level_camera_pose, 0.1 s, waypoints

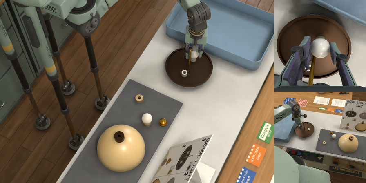R 181 1558 1122, 0 100 0, 99 0 -13, 38. Camera 2452, -3 86 52, 100 4 0
R545889531500600500599500487038

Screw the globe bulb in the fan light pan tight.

R545889531500600500566500425029
